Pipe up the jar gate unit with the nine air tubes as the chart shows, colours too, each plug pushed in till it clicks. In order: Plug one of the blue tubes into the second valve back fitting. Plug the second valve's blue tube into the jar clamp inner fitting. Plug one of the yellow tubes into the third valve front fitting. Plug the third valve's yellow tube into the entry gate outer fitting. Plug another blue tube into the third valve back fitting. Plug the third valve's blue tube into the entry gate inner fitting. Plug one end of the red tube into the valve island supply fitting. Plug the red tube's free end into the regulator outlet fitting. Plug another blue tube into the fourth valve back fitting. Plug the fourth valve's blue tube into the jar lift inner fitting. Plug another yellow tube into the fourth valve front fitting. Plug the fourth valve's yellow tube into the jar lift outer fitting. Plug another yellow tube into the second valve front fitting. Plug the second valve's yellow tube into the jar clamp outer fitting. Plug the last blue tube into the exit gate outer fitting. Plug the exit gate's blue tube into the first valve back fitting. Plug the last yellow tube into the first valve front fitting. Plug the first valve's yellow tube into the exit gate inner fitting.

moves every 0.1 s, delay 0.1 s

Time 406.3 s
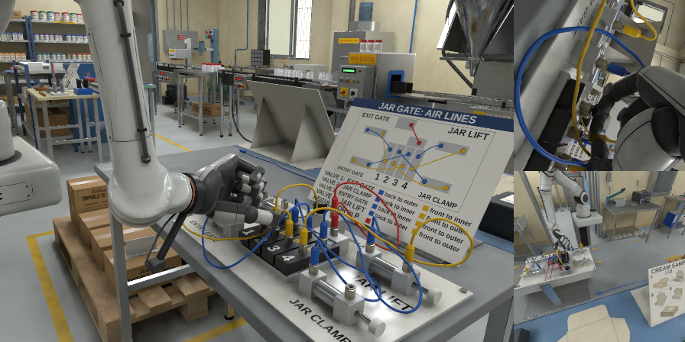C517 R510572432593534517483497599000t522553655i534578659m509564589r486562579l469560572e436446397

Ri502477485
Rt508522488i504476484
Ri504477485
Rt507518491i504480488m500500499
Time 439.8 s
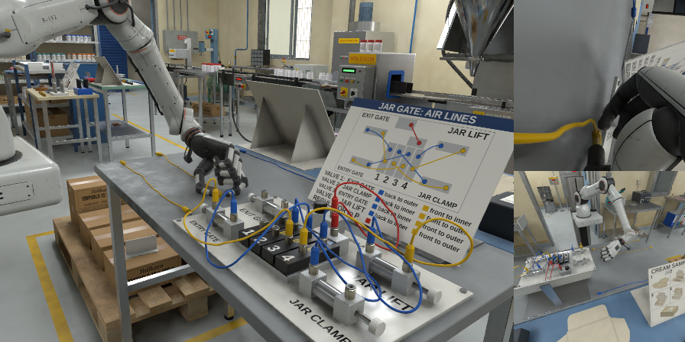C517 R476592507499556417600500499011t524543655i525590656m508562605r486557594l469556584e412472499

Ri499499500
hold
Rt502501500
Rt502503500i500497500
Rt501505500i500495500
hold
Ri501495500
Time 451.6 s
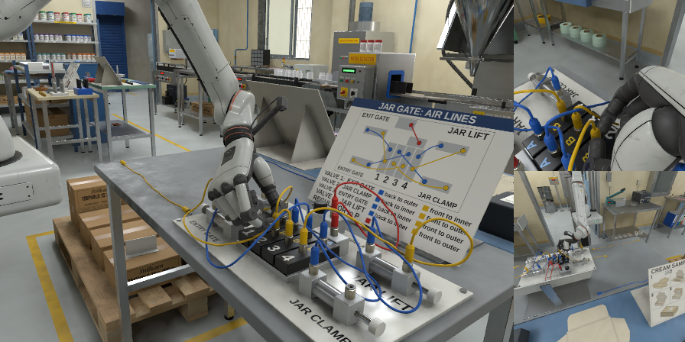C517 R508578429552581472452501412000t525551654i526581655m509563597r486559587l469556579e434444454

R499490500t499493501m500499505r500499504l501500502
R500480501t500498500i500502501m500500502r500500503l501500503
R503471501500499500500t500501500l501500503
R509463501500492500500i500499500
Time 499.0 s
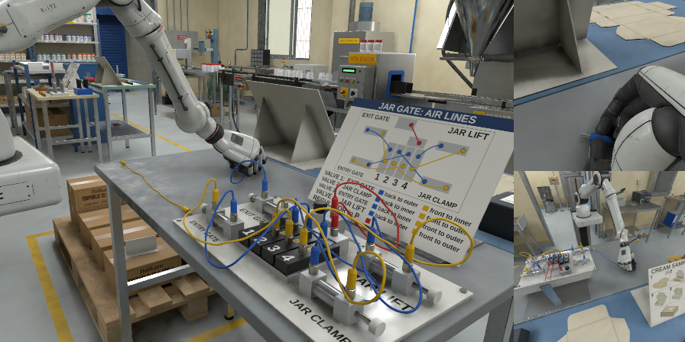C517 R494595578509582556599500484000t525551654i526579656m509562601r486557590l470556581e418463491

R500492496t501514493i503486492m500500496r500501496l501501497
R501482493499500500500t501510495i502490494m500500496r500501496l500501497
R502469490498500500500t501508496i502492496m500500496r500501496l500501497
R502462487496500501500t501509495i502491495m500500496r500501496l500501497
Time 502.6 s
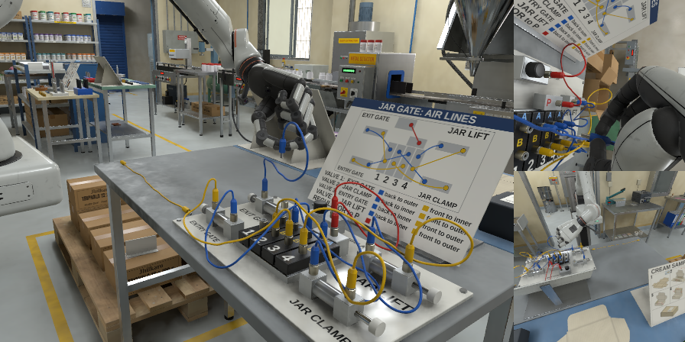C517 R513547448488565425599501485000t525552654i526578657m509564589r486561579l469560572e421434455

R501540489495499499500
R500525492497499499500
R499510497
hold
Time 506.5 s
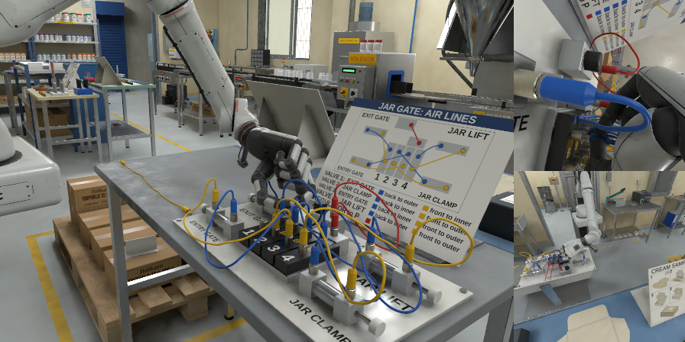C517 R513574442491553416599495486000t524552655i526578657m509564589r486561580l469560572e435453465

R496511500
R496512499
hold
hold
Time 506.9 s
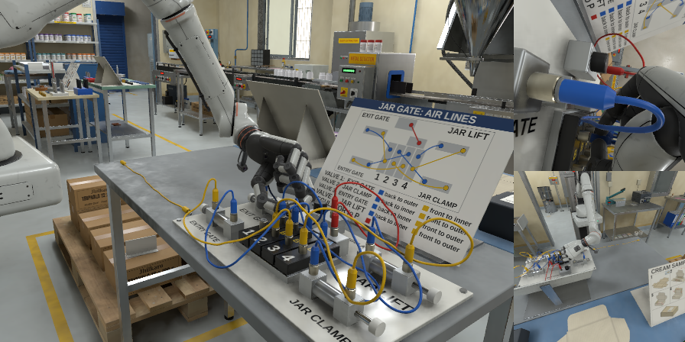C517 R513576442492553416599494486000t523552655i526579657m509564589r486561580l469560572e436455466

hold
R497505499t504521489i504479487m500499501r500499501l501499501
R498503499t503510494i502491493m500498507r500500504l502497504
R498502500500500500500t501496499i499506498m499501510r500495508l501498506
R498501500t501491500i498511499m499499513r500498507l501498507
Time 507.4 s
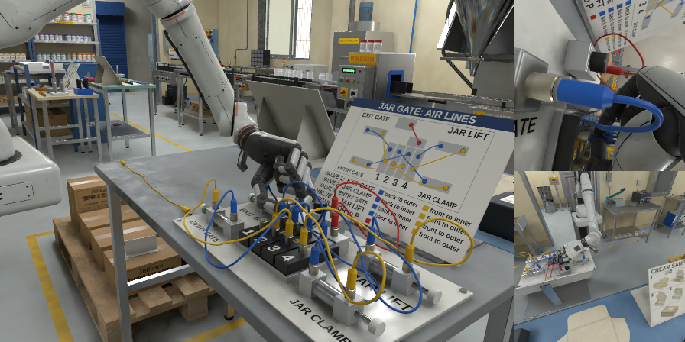C517 R513576442491554416599494486000t523552655i527579657m510563591r486561581l469558574e435454466

R499497502500500500500t501489502i498511501m499499510
R500492505t500493501i499506501m500498506r500500503l500500502
R500484508t500498500i500501500m500500502r500500503l500500502
R500476511r500500503l500500502
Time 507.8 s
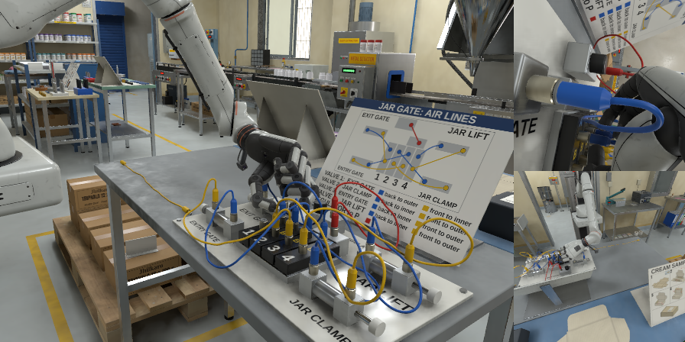C517 R513575444492554416599494486012t524543655i525590657m509562605r486558589l470556580e435454466

R501464511500497500500r500500503l500500502
R498455510500494501500t500501500l501500502
R489454510501492501500r500499502
R478461512501491501500l501499501
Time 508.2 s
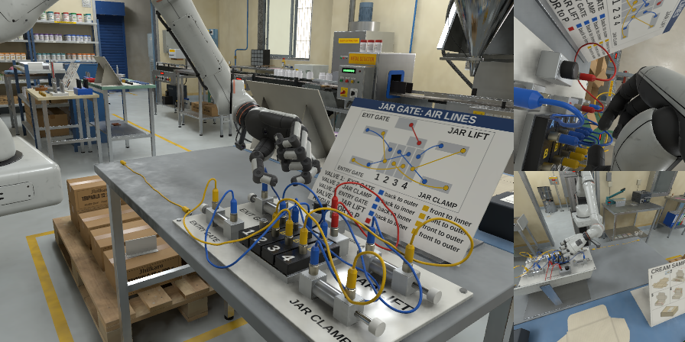C517 R514561449496554416599494491012t524543655i525590656m509562605r486558593l469556583e428444464

R465475517500490501500l500499501
R456488521500489501500
R452499522500487502500
R452505521500487502500
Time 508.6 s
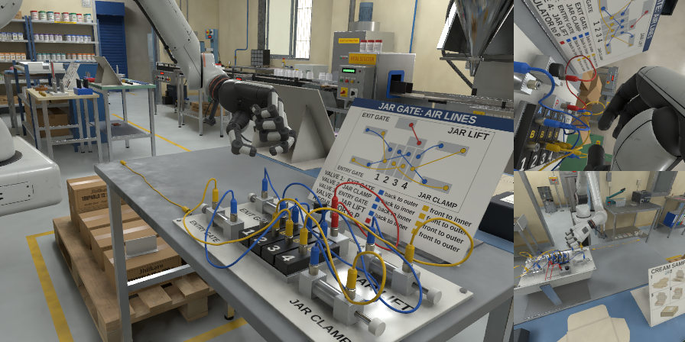C517 R501549457509555417600495508011t524543655i525590656m509562605r486557594l470555584e413431461

R453511521500487502500
R454516521500488502500
R457522520501488503500
R460527519501488503500
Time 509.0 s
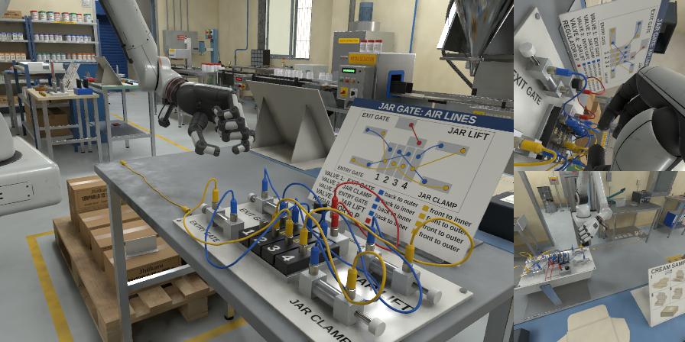C517 R481553467526555421596497529011t524543655i525590656m509562605r486557594l469555584e401426462

R464534518501489502500
R468539517501489502500
R473543515501490502500
R477543512501492502500
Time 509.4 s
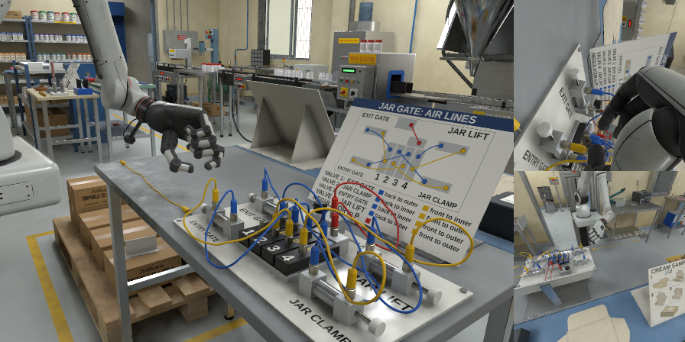C517 R467567476539556427589499546011t524543655i525590656m509562605r486557594l469555584e397430472

R482537510501495502500
R487527507501497502500
R493514503
hold
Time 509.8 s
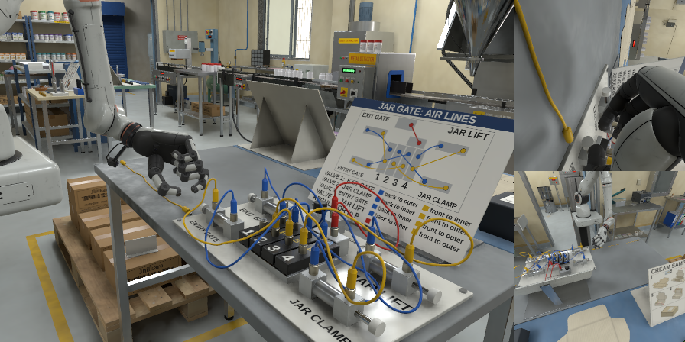C517 R459582481544557430584500554011t524543655i525590656m509562605r486557594l469555584e396440485

R500500499
R500500499501500500500
hold
hold
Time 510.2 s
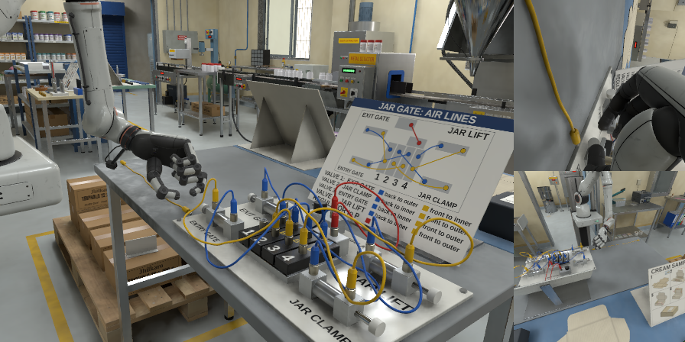C517 R458583482544558431584500554011t524543655i525590656m509562605r486557594l469555584e396441485

R502507495500497500500
R503514491499494500500
R502516492
R501514496
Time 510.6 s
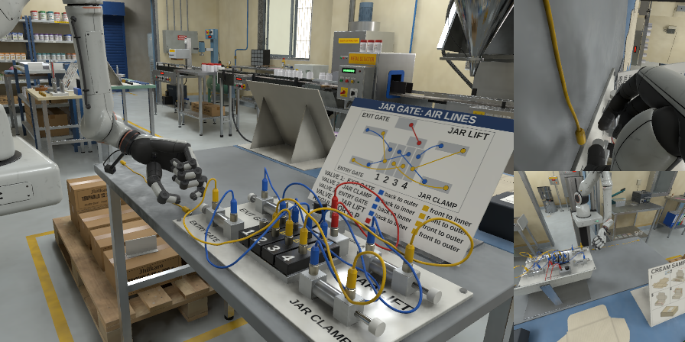C517 R459586480547557433582500558011t524543655i525590656m509562605r486557594l469555584e397443487

R500511498
R500507498
R500504499
R500503499
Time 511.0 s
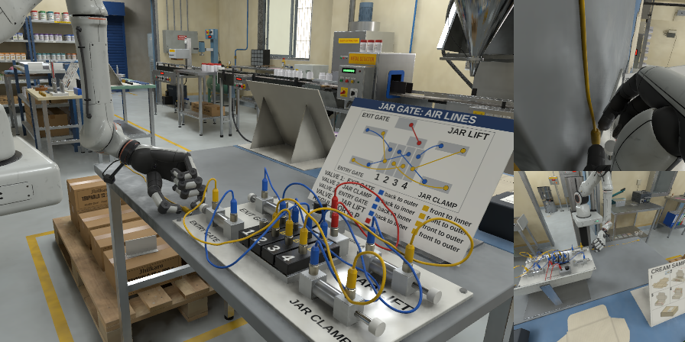C517 R459592479548557433581501558011t524543655i525590656m509562605r486557594l469555584e399448490

hold
R500501499
Rt502500500
Ri500499500
Rt501502500i500497500
Rt501505500i500495500
hold
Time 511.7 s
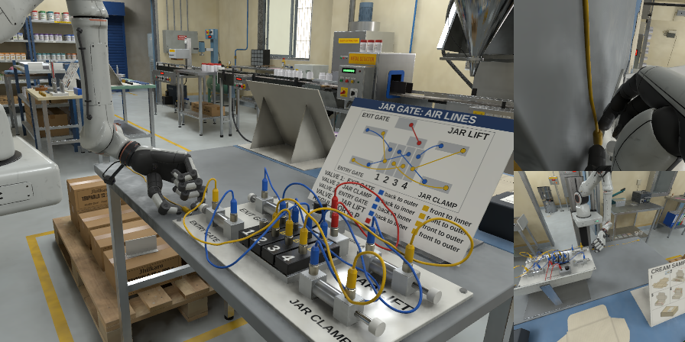C517 R459592479548557433581500558011t523543654i525590656m509562605r486557594l469555584e399448491

Ri501495500
Rt501502500i501494499
Rt501502500
Rt501503500i501494499
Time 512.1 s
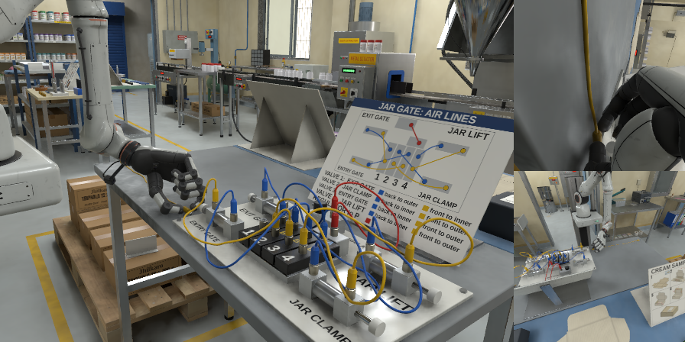C517 R460592480548557433581500558005t524548654i525587657m509562605r486557594l469555584e399448491

Ri501495500
Rt501503500i501495500
Rt500503500i500495500
Rt500504500i500494500
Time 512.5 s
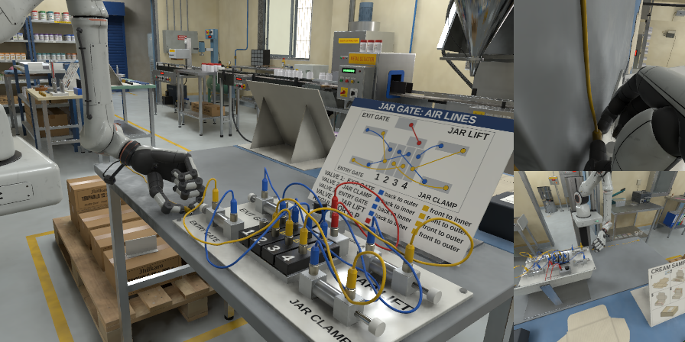C517 R460592480548557433581500559001t524550655i526583657m509562605r486557594l469555584e399448490

Rt501502499i501496498
Rt502511494i502488493m500500497r500501497l501501497
Rt503519489i504480487m500499495r500500496l501501496
R499501498t503521488i504479487m500500495r500500496
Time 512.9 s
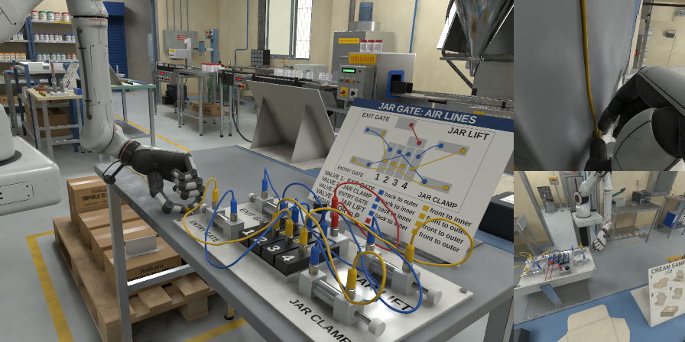C517 R460592480548557433581500558000t524552654i526581656m509562604r486557593l470556584e399448491

R499497498t503521488i504478487m500500495r500500496l501501496
R500493498t503521489m500500496r500500496
R503479499502502499500t503520490i502479488m500500496r500501496l501501497
R504468498505505498500t503516492i503483491m500500496r500501496l500501497
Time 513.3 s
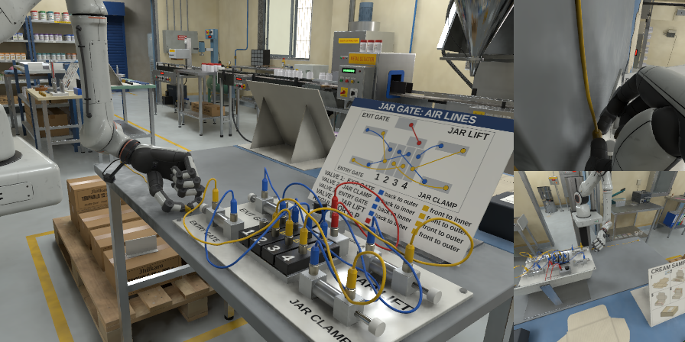C517 R460590479548557433581500558000t524553654i526581657m509562598r486557587l470557578e399447489

R506462498508508496500t503511494i502487493m500500496r500501496l500501497
R507462498510511494500t503513493i502486492m500500496r499501496l500501497
R509465498511513493500t503515492i503484491m500501496r499501496l500501497
R511468498511514493500t503518491i503482490
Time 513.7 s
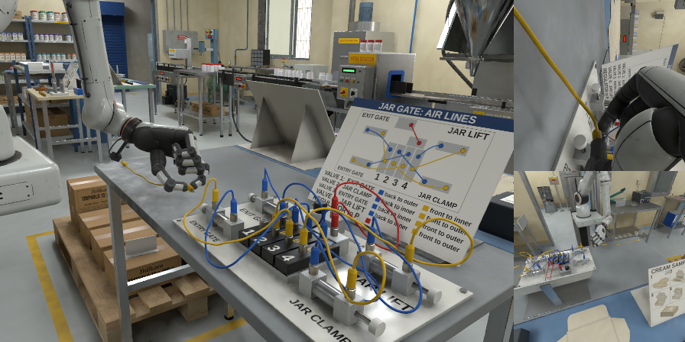C517 R462576479544562435587489548000t524552654i526580657m509562592r486558582l470558575e396435479

R512472498511513493500t503520489i504480488m500502498r500502498l500501498
R513474498511513493500t504522488i505478487l500500499
R515476498511513493500r500502499
R516479498511513493500
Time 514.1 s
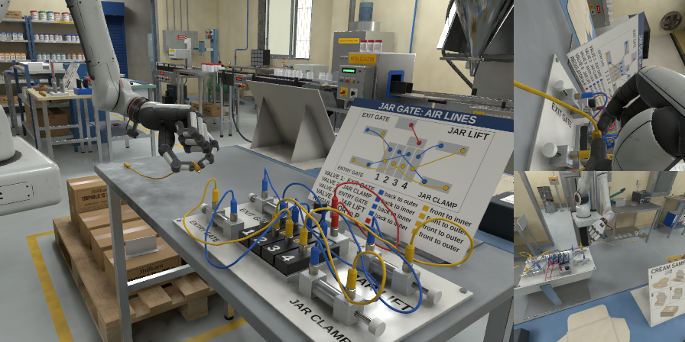C517 R467563479538570439592473527000t524553654i526580657m509564589r486560579l469560572e394428470

R518482498511513493500t504522487
R519484497512513493500
R519486497511512493500
R519488496511512493500
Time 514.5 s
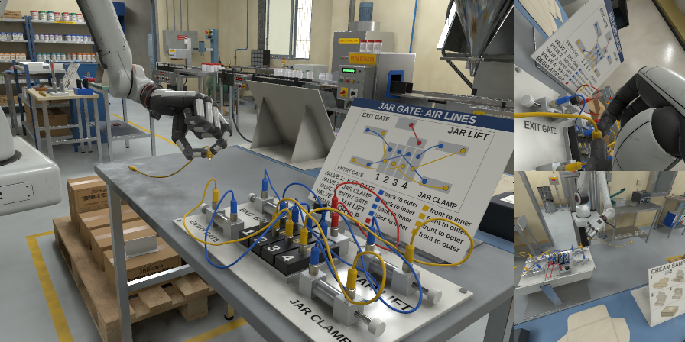C517 R474556478534577446592461502000t524553655i526580657m509564589r486561579l469559572e396426465

R520489494512513493500
R519490491511513493500
R517491488511512493500
R516492487512512492500
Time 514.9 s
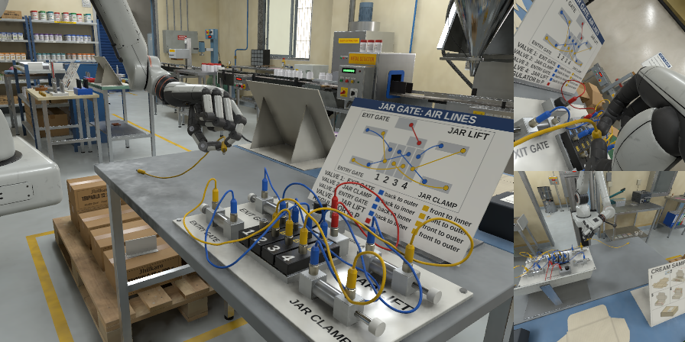C517 R482552476532582453586454477000t524553655i526580657m509564589r486561579l469559572e399426463

R515494484512513493500
R514495482511513493500
R513495481511512493500
R511496481511512493500
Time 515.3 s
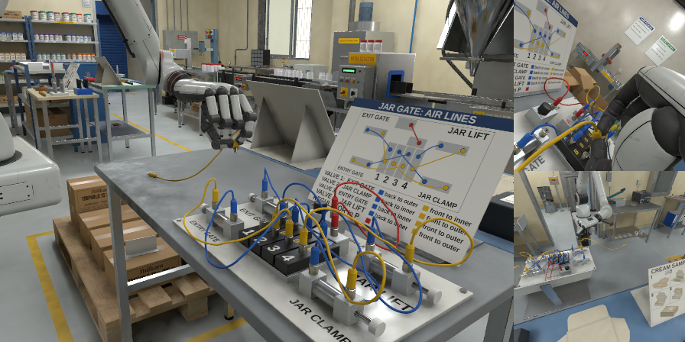C517 R489549470533587463573451453000t524553655i526580657m509564589r486561579l469559572e402425460

R510498480511512493500
R509498479512512493500
R508498478512513494500
R507499477511513494500
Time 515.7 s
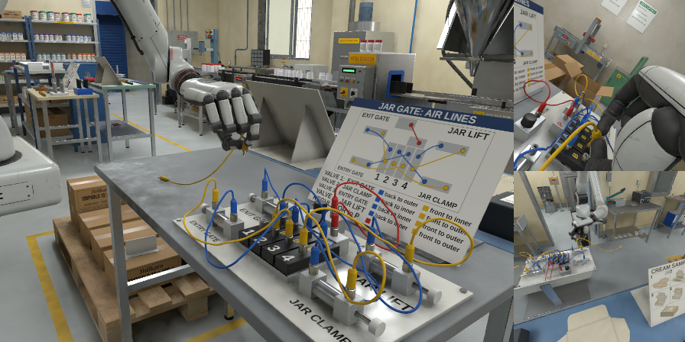C517 R494549462537589472558455432000t524553655i526580657m509564589r486561579l469559572e403424456

R507500477511513493500
R507500476511512493500
R508500476512513493500
R508500476512513494500
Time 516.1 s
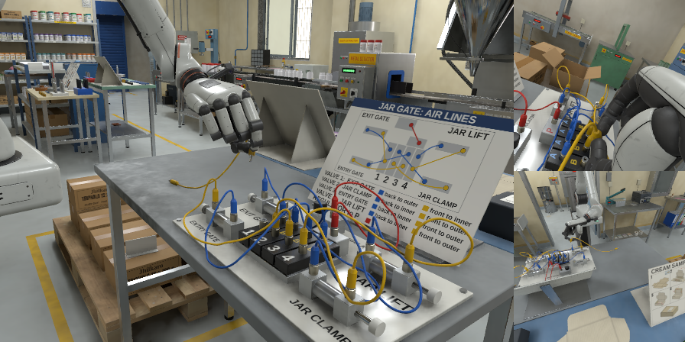C517 R498549453541589481538464415000t524553655i526580657m509564589r486561579l469559572e405423451

R508501475511512494500
R508504473511512494500
R507510474512513493500
R507515477512513493500
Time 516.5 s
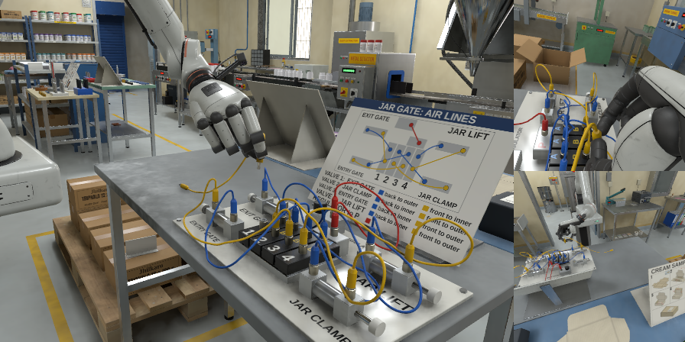C517 R502550442547587488518478404000t524553655i526580657m509564589r486561579l469559572e406422446

R504524484512513494500
R501531493511512494500
R498531502508509495500
R497525507506506497500
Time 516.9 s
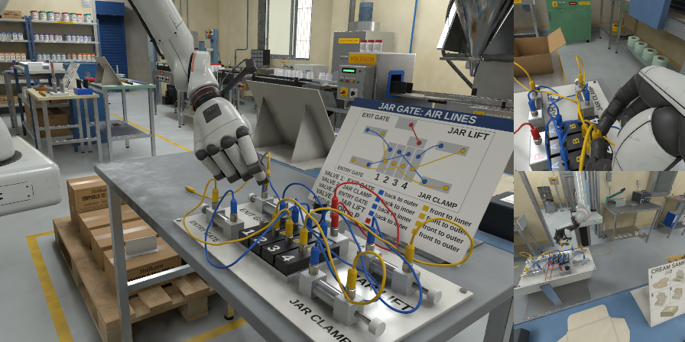C517 R504560435555584494497495400000t524553655i526580657m509564589r486561579l469559572e414426446

R497514506503503498500
R498504501501501500500
hold
Rt504519489i504482489m500500499r499501499
